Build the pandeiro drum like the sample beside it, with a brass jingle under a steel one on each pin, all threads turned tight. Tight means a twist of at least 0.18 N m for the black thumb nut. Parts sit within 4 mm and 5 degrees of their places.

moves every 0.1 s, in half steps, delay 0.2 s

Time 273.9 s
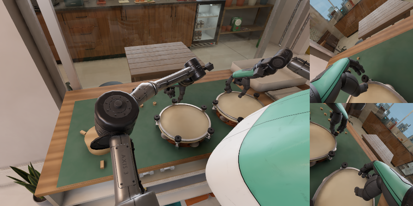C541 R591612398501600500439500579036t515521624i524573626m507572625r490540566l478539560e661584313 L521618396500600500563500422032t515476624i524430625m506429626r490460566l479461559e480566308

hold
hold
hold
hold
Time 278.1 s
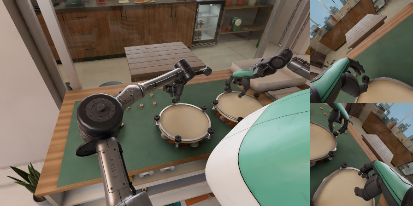C541 R591612398501600500439500579036t515521624i524573626m507572625r490540566l478539560e662584312 L521618397500600501544500410032t515476624i524430625m506429625r490458565l479461560e475565305

L505504490497456500500r500501501
L499504490497488500500
hold
hold
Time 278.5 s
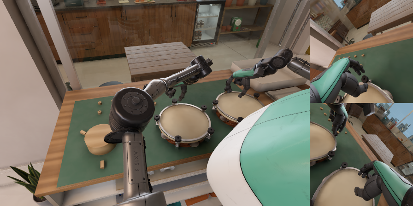C541 R591612398500600500439500579036t515521624i524573626m507572625r490540566l478539560e661584312 L522617397500600501575500434032t515476624i524430625m506429625r490460566l479461560e486565309

L499520493t500497500i500504500m500504500
L499536493t500492500i500510500m500509500e522534515
L498532491t500498500i499501500m500501500e522532515
L499512493500508500500t500492499i499503499m500503499r500500498l500500498e515524511
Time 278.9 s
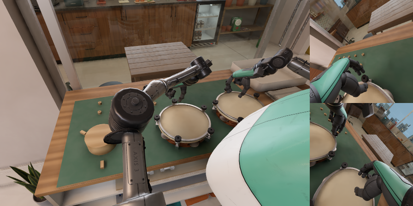C541 R591612398500600500439500579036t515521624i524573626m507572625r490540566l478539560e661584312 L521620396500600500575500434028t515475624i524432625m506431625r490460566l479461560e486566309

L500502494499546499500t501486496i498506497m500505497r500500497l501500497e479518503
L498502494499590499500t502480493i499510496m500509496r500500497
L498502494499614499500t502484494i499509497r500500497l501499497
L498502494501618499500t501482494i499511497m500510497r500500497e426544486
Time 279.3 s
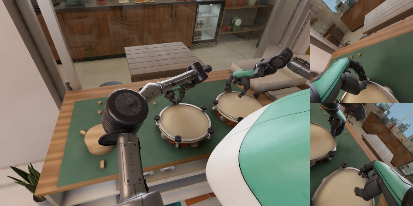C541 R591612398500600500439500579036t515521624i524573626m507572625r490540566l478539560e662584312 L521623396500600499552499415018t516468623i523435625m506435624r490460563l479461557e477566307

L498500494501614499500t500483494r500500497l500500498
L498500494501610499500r500500497l500500498
L499500496500606497500l500500498
L499500496500602497500t501483494r500499497l500499498
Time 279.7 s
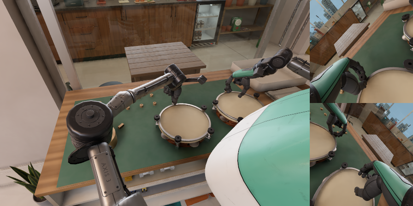C541 R591612398500600500439500579036t515521624i524573626m507572625r490540566l478539560e662584312 L521623396499600500485500401017t516467623i524436625m507435625r490460560l479460555e464570302

L498500494500598497500
L499500493501594499500
L508498488500592500500r500499499l500499498
L514498482501574501500t500491497i499505498m500505498l500500499
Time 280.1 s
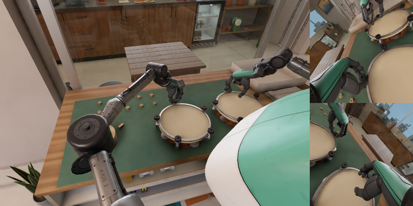C541 R591612398501600500439500579036t515521624i524573626m507572625r490540566l478539560e662584312 L520623397500600500420500440017t516468623i524436625m507435625r490459557l478459553e463584305

L515498481501542501500t500499500i500499500m500500501r500500501l500500501
L514488480501518501500t500501500m500499500r500501501
L514474480t500501500i500498500m500498500l500500501
L511470485501486501500t500502500i500498500m500498499
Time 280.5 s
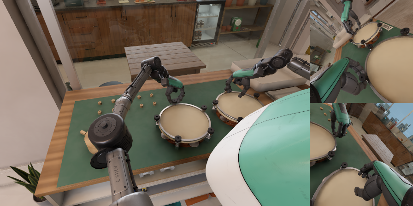C541 R591612398501600500439500579036t515521624i524573626m507572625r490540566l478539560e662584312 L520622397500600499405500468020t516469624i524435625m507434626r490459558l478459553e472586309

L503480492501452501500t500503500i500498500m500498499
L503494492501428501500t500505500i500497500r500500502l501501502
L503498492501414501500t500505500m500498500l501502503
L500498494501404501500t499504501m500499501r500499504l500501502e491472492
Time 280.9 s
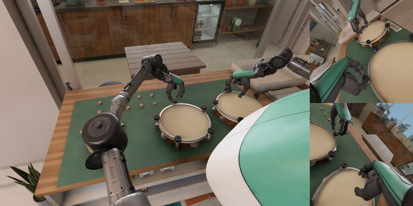C541 R591612398500600500439500579036t515521624i524573626m507572625r490540566l478539560e662584312 L520619396500600499418499443026t516472624i524432625m507431625r490460558l478459553e465583306

L503500495501396499500i500499501r500500504l500500502
L503500495501392499500l500500502
L504500496500390500500t500501500e560462522
L504500496499386501500r500500502l500500502
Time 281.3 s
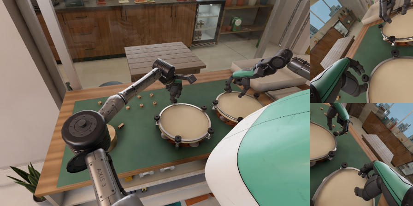C541 R591612398501600500439500579036t515521624i524573626m507572625r490540566l478539560e662584313 L520618396500600500473500404031t515476624i524430626m507430625r490459563l478461556e461574302

L504500496500382500500
L504502496500380500500r500500502l501500502
L503502495499388501500e634514542
L503502492499428501500
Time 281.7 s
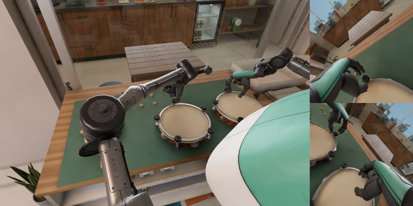C541 R591612398501600500439500579036t515521624i524573626m507572625r490540566l478539560e661584313 L521618397501600500550500414032t515477624i524430626m507430626r490460565l478461558e475567307

hold
hold
hold
L502504493
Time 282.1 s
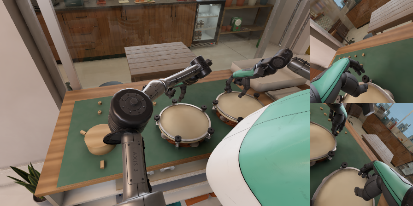C541 R591612398500600500439500579036t515521624i524573626m507572625r490540566l478539560e661584313 L521618397500600500575500434032t515477624i524430626m507430626r491460566l479461559e485566309

hold
L502506493t500497500i500505500m500504500
L500520494t500491500i500507500m500509500
L499532496t500489500i499507500m500506500
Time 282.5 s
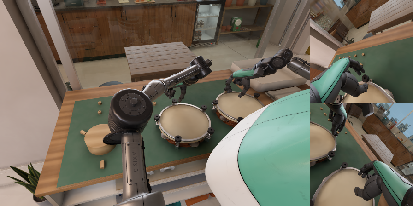C541 R591612398500600500439500579036t515521624i524573626m507572625r490540566l478539560e661584313 L521618396500600500575500433032t515477624i524430626m507430626r491460566l479461559e485566309

L499528496t500496500i499507500m500506500
L503516495499510499500t500501500i499503499m500501500
L502506496499550499500t501492498i499507498m499506498r500500499l500500499
L502506493499592499500t502482494i499510496m499508496r500500497l500500497
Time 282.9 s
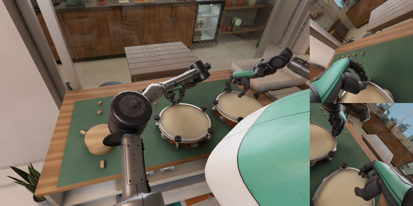C541 R591612398501600500439500579036t515521624i524573626m507572625r490540566l478539560e661584313 L521622397500600500575500433020t515470625i524436627m507436626r491460566l479461559e485568309

L500506492499616499500t503477492i498513496m499511495e419528481
L500506492500620500500r500500497
L502504493501616499500t502480493i498514496r499500497l501499498
L502504493500610497500i498514495l501499498
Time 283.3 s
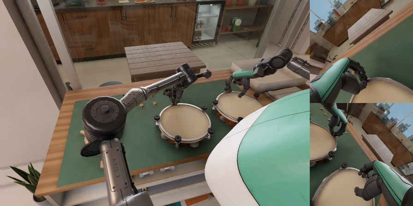C541 R591612398500600500439500579036t515521624i524573626m507572625r490540566l478539560e662584312 L521622397499600499513499401017t515468624i524436626m505438625r491460563l479461556e467570304

L499504493500606497500r500500497l501499498
L500504492500604497500r500499497l500500498
L500504492500600497500
L500504492499594499500r500499497l500500498e578544543
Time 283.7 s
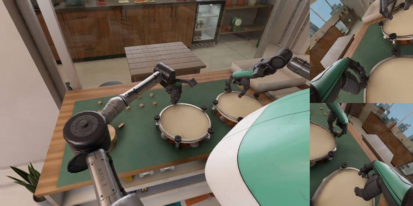C541 R591612398501600500439500579036t515521624i524573626m507572625r490540566l478539560e662584312 L520622397499600500443499418016t515468624i524436626m505438625r490459559l479460554e461580303

L508502485500594500500t502481493i498513496m500509496
L514502480500572500500t501491497i499506498m500504498r500500499
L514502480500540497500t501500500i500499500m500500501r500500501l500500501
L513490478t500501500m500499500
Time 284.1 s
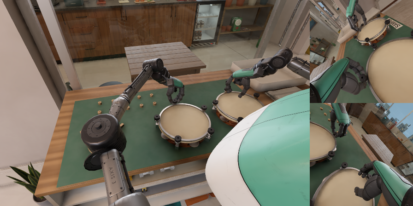C541 R591612398501600500439500579036t515521624i524573626m507572625r490540566l478539560e662584312 L520623397500600500407499464017t515469624i524437625m505438624r490459557l479460552e470585309

L513476478501506501500t500501500i500498500m500498500
L509472484501482501500t500502500i500498500m500498500r500500501
L503478492501448501500t500503500i500497500m500498500
L500492492501426501500t500505500i500495500m501495500r500501503l501501502e475488490
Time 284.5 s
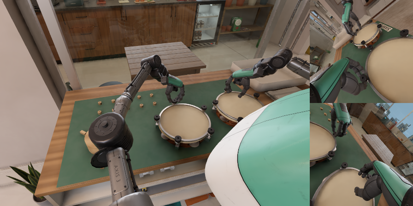C541 R591612398500600500439500579036t515521624i524573626m507572625r490540566l478539560e661584312 L520619397500600499407500463021t515471624i524434626m505436625r490459558l478460553e471584308

L502498493501412501500t500505500m501495500r500501504l500501504e480474486
L500498497500402500500i499498500r500501504
L504498496500398500500r500500504l500500503
L503502495500396500500r500500502
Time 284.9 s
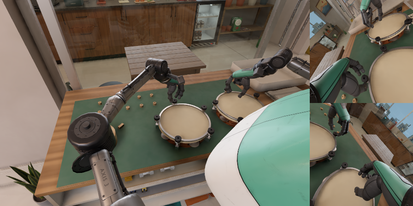C541 R591612398500600500439500579036t515521624i524573626m507572625r490540566l478539560e662584312 L520618396499600499442499419031t515476624i524429626m506430625r490460562l478461556e461577303

L503502495500394500500r500500502l500500502e558468523
L503502497500388500500r500500502l500500502
L503500497501382501500e607486542
L504498496501378501500
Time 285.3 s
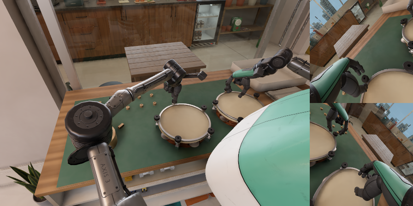C541 R591612398501600500439500579036t515521624i524573626m507572625r490540566l478539560e661585313 L521619396500600499512499401032t515477624i524429626m506430625r491460565l478461559e467568303

L505500493499388501500e638516543
L505506490499430501500
L503502492499472501500
hold
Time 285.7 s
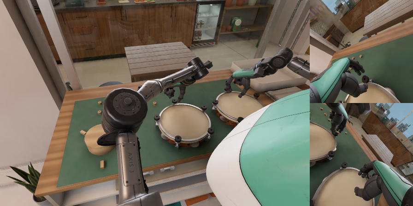C541 R591612398501600500439500579036t515521624i524573626m507572625r490540566l478539560e661584312 L522618397500600500573500432032t515477624i524429626m506430625r491460566l478461560e486565308

L499502493
Li500501500
L499514493499500499500t500495500i500507500m500506500
L496530493t500489500i500511500m500511500
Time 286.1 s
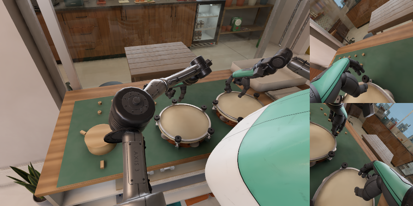C541 R591612398501600500439500579036t515521624i524573626m507572625r490540566l478539560e661584312 L521618397500600500575500434032t515477624i524430626m506430625r491460566l478461560e486565309

L493530493t501496499i500503499m500502499
L498518494t501490498i499505498m500504498r500500498l501500498
L500508494501530499500t502483495i498508497m500506497r500500497
L500506494501574499500t502480494i498510497m500509497l501500497
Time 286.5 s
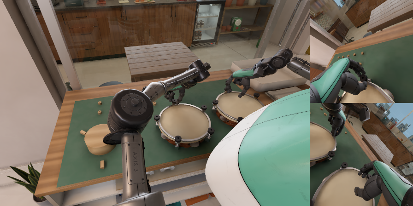C541 R591612398501600500439500579036t515521624i524573626m507572625r490540566l478539560e662584312 L521622396500600499575500434021t515471624i524436625m506436625r491460566l478461560e485567309

L498506494500608497500i499511497m500510497r500500497e420524485
L498506494499620499500t501481493m500510496r500500497l501500497
L499504493500618500500i499512497
L500506494501612499500r499500497l500500498
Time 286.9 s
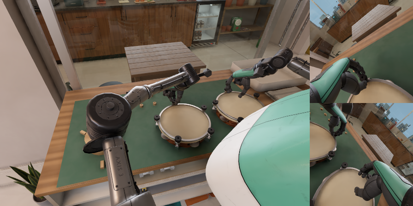C541 R591612397500600500439500579036t515521624i524573626m507572625r490540566l478539560e661584313 L520622396500600499522499402017t516468623i524436625m506437624r491460562l479461556e469567304

L500504494500608497500t501482494m500510496r499500497l500500498
L499504493500604497500e509572522
L499504493500602497500r500499498l500499498
L500502492501598499500
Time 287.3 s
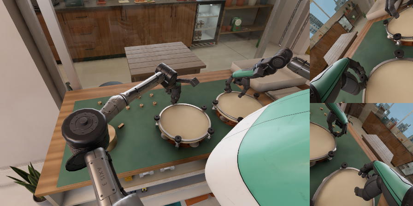C541 R591612398500600500439500579036t515521624i524573626m507572625r490540566l478539560e662584313 L520622396500600499458499409017t514468623i525437625m506436624r490460559l479461554e461575302

L503504489501596499500
L512502484501586499500t502488497i498507498m500507498
L514502480499554499500t501497499i500502499m500502499
L514496480500524500500t501500500i500499500m500499500r500501500
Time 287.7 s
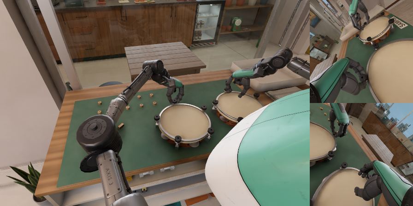C541 R591612398501600500439500579036t515521624i524573626m507572625r490540566l478539560e662584313 L520622397500600500408500460017t514469624i525437625m506436625r490459558l479460552e469585308

L514482480t500501500i500498500m500499500
L509472484501494501500t501501500i500497500m500498500
L502474490501460501500t500502500i500497500m500498500l500500501
L500488492500430500500t501505500i500494500m500496500r500500502
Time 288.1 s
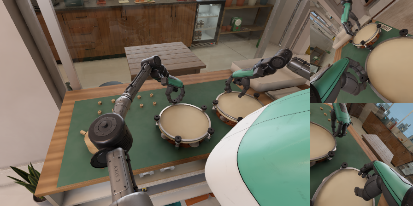C541 R591612398501600500439500579036t515521624i524573626m507572625r490540566l478539560e661584313 L520621396500600499405500468021t514470624i525435625m506434625r490460558l479460552e471585309

L500498492500414500500t501505500m500497500r500500503l501502503
L499498496500404500500i499497500r500501504l500501505
L502500496500398500500m500499500r500499505e506464498
L504500496500394500500t500501500
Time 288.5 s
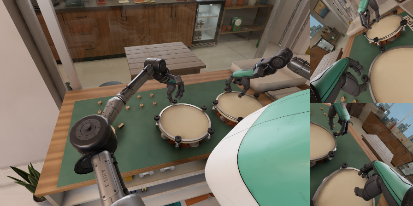C541 R591612398501600500439500579036t515521624i524573626m507572625r490540566l478539560e661584312 L520619396500600499437499422030t515475624i524430625m506430625r490461561l479461555e461581303

L504500496501390501500r500499503l501500502
L504500496500386500500r500500502
L502502496500382500500l500500502e598484541
L502502496499380501500l500500501
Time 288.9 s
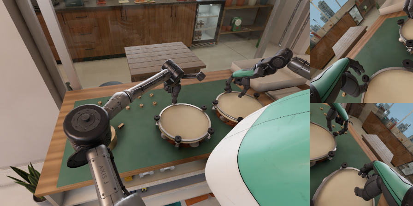C541 R591612398501600500439500579036t515521624i524573626m507572625r490540566l478539560e662584313 L520618396501600500508500400032t515476624i524430625m506430625r490460565l479461559e465570303

L503500495499384501500
L503502492499420501500r500500501
L503504492497464500500
hold
